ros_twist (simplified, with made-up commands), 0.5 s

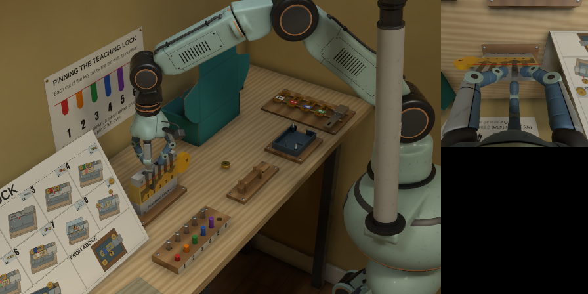R 450 378 145, 0 1 -100, 48 88 1, 25, tips 0 -21 146, 17 10 147, -17 10 146. Base. Camera -445 1345 1101, 48 -67 -57, -81 -58 0

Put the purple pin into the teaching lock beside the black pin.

twist: {linear: {x: -0.172, y: -0.007, z: -0.018}, angular: {x: 0.00, y: 0.00, z: 0.00}}
gripper: {position: 0.025}
thumb: {thumb_x: 0.000, thumb_y: 0.002, thumb_z: 0.001}
index: {index_x: 0.000, index_y: 0.000, index_z: 0.000}
middle: {middle_x: 0.000, middle_y: 0.000, middle_z: 0.000}
cmd_vel: {linear: {x: 0.000, y: 0.000}, angular: {z: 0.000}}
